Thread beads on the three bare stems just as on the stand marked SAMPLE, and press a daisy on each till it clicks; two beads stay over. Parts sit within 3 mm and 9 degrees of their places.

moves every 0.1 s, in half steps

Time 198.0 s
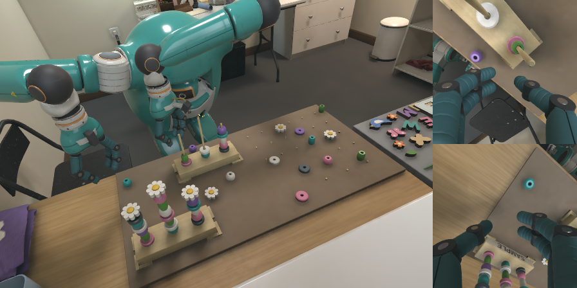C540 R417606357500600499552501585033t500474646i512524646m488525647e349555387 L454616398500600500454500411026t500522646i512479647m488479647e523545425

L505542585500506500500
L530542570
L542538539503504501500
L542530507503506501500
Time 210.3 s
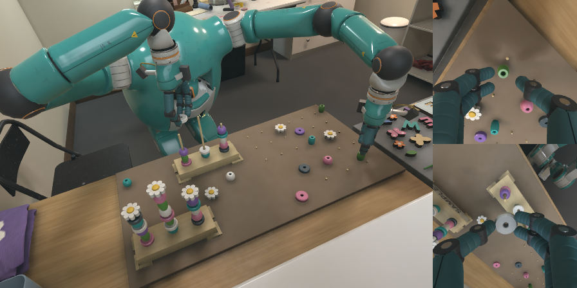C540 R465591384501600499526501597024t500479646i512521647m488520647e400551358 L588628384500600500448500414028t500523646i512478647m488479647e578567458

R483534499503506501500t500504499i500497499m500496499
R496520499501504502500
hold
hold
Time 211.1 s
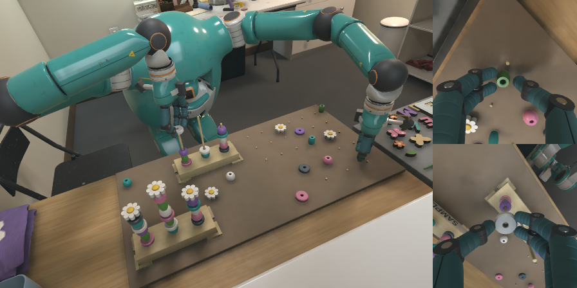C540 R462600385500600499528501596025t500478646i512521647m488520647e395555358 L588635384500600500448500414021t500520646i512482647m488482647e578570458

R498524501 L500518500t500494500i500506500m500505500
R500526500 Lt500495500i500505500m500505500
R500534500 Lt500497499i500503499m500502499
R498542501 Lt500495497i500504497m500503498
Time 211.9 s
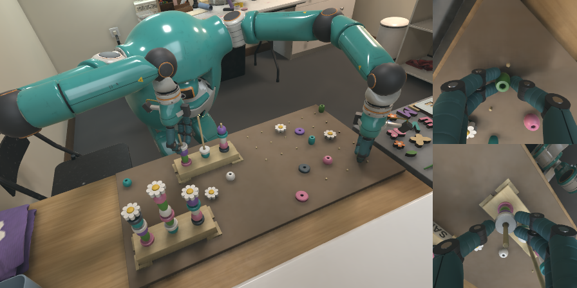C540 R462615385500600499528501596026t500478646i512521647m488520647e394561356 L588638384500600500448500414012t500515646i512486647m488485647e578571458

R500506500t500498500i500502500m500502500
Rt500497500i500504500m500504500
Rt500497500
Ri500501500m500504500
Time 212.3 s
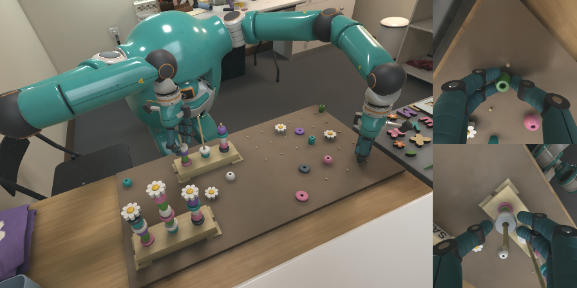C540 R462615385500600499528501596032t500475646i512525647m488524647e394561356 L588637384500600500448500414012t500515646i512486647m488485647e578571458

R500496500m500502500 L500496500
R500482500 L500482500
R500464500500502500500t500500499m500500499 L496466501500498500500
R496440499500504500500 L475450502500494500500e499466504
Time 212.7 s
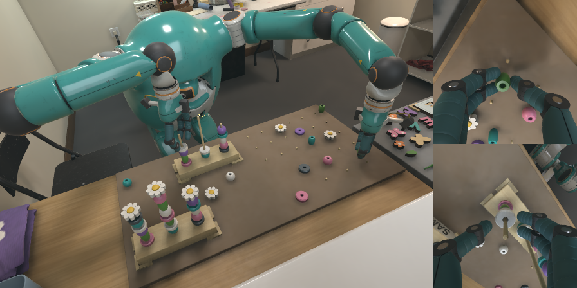C540 R462610386500600499529501596033t500474646i512524647m488525647e394560357 L587633384500600500449500414012t500515646i512486647m488485647e578569458

R488426496500504500500 L453438503500494500500
R470436493500504500500 L429434507500494500500
R450460489500506500500 L412438508501494502500
R427492484500506500500 L404442509501494502500
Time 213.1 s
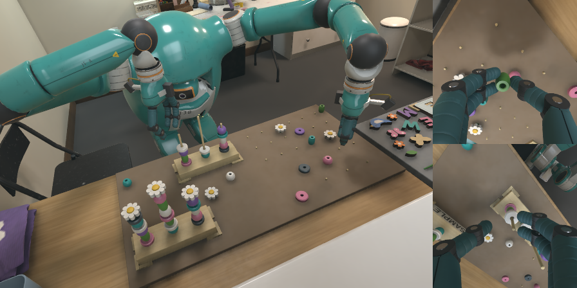C540 R454598384501600499533501594033t500474645i512524647m488525646e387555360 L571619385500600499453499412012t500515646i512486647m488485647e577561460

R411518479500504500500 L399446508500494500500
R405540479501504502500 L398452509502494499500
R411550481500504500500 L401456507503494501500
R437544487500504500500 L428470505501496502500
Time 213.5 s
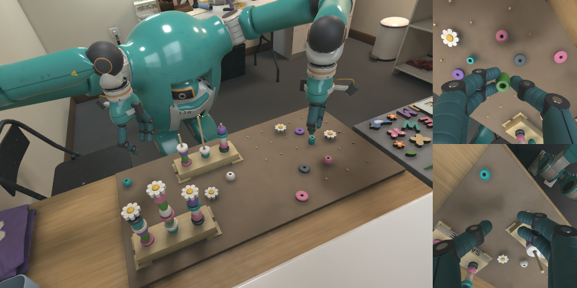C540 R434607379500600499536501593033t500474645i512524647m488525646e362556373 L550608387500600500457500410012t500515646i512486647m488485647e574554458

R463528491 L457482504501496502500
R477522495 L470488504
R477522495500502500500 L469488502e490484495
R475522496 L469488502500498500500
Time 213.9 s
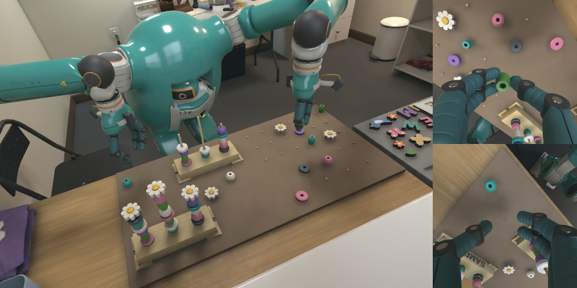C540 R428612378500600499537501593033t500474645i512524647m488525646e355555381 L542606387500600500459500409012t500515646i512486647m488485647e572552456

R475520496502502499500 L469488502
R477522495502502499500e482482533 L472490503
R481522494e487466536 L472488503500498500500
R482522496500502500500e494450540 L472488503
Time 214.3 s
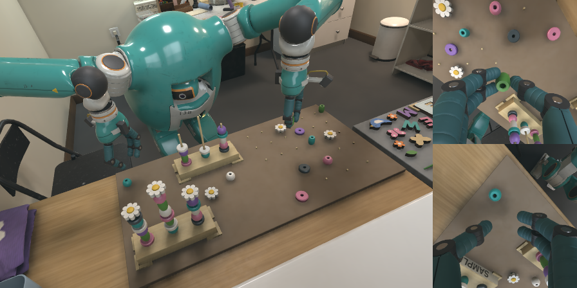C540 R424617377500600500538500593033t500474645i512524647m488525646e351551387 L536603388500600500460500408012t500515646i512486647m488485647e570549454

R482520497e503442541 L471490501500498500500
R482522497500502500500e512436542 L473492501
R482522497e520432542 L473490502
R482522497499504498500e530430541 L472488503500498500500
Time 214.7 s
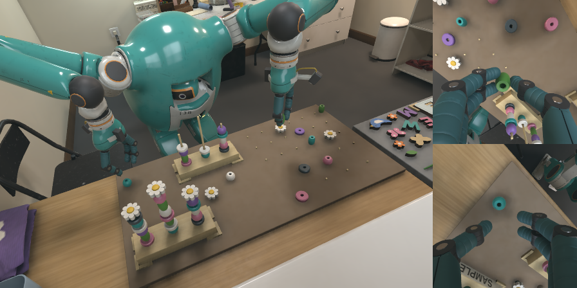C540 R420622376500600500538500592033t500474645i512524647m488525646e353538396 L530601388500600500461500408012t500515646i512486647m488485647e568548452

R484522497e540428537 L470488504
R484526497500502500500e561424530 L449482504500496500500
R486532496500502500500e578426520 L418472506501496502500
R491526497e561450512 L397466507500494500500
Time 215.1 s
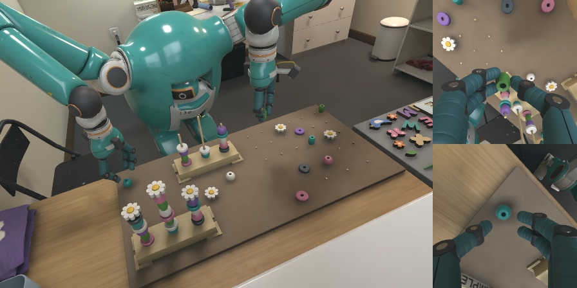C540 R417628375499600500540500592033t500474645i512524647m488525646e366522402 L516596389500600500464500407012t500515646i512486647m488485647e563544449

R495512497500502500500e526482502 L393466508500494500500
Re503496501 L391468509500494500500
L391468509501494502500
L393472508501494502500
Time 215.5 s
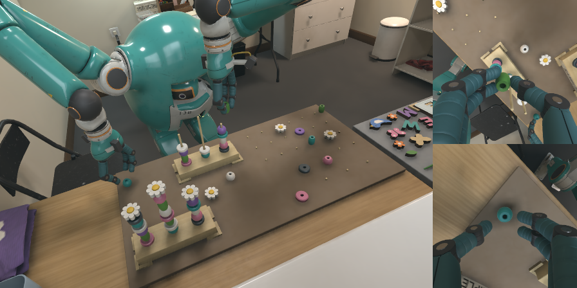C540 R416628375499600500540500592033t500474645i512524647m488525646e369520403 L492589391500600500468500405012t500515646i512486647m488485647e550538441

L397474507500494500500
L416482507498494501500
L441492505498494501500
L469498502
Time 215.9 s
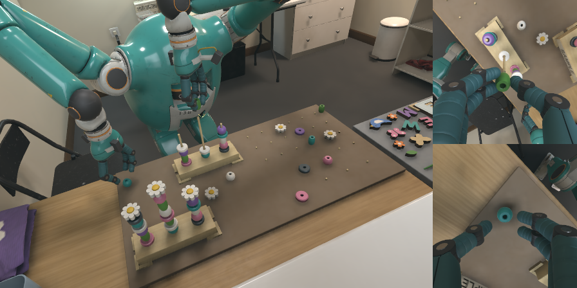C540 R416628375500600500540500592033t500474645i512524647m488525646e369520403 L476586392500600500472500404012t500515646i512486647m488485647e537534436

hold
L500500500501500502500
Lt500495498i500506498m500506498
hold
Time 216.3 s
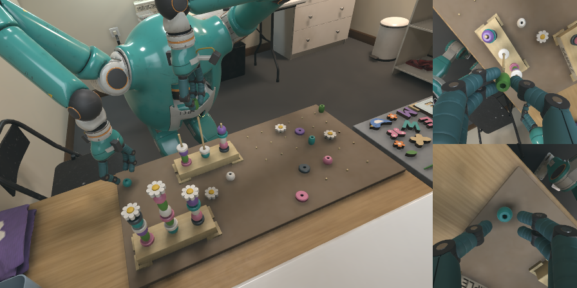C540 R416628375500600500540500592033t500474645i512524647m488525646e369520403 L476586392500600500472500404012t500515646i512486647m488485647e536534436

R497514499e510498491 L502510499
R495536497t500501500i500498500m500499500e525500475 L502524499
R497544499t500509500i500494500m500490500e530502469 L504530499
R500536500t500510500e525502473 L502526499
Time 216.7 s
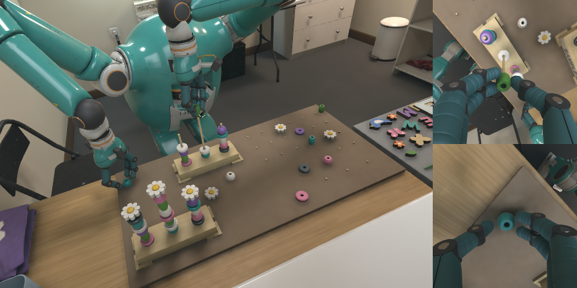C540 R416635375499600500540500592025t500479645i512521647m488520647e373520398 L476591392500600500472500404012t500515646i512487647m488486647e537536435

R500520500t500504500i500494500m500495500e516502484 L500522500
R500508500t500504500i500494500 L498524501
Rt500503499i500498499m500498499 L500540500
Rt500505499m500496499 L500558500
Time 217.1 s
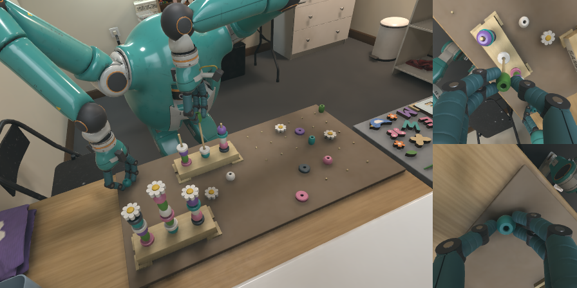C540 R416637375500600500540500592020t500481646i512518647m488518647e375520396 L476598392500600500472500404012t500515646i512487647m488486647e538538434

Rt500503499 L500568500
Rm500497499 L500568500e504526488
L500562500e503522491
L500556500i500504498m500504498
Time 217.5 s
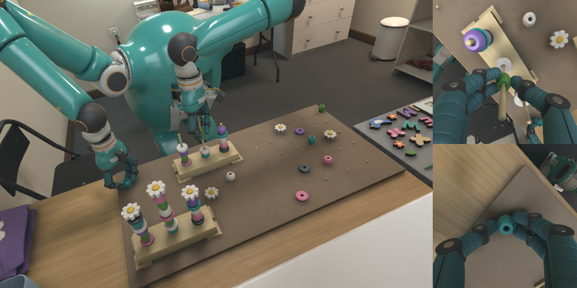C540 R416637375500600500540500592020t500481646i512518646m488518646e375520396 L476612392500600500472500404012t500515646i512487647m488486647e539544431

L501540502t500498499i500502499m500502499
L500520500t500501500i500499500m500499500
L500508500t500502500i500498500m500498500
Lt500503500i500497500m500497500
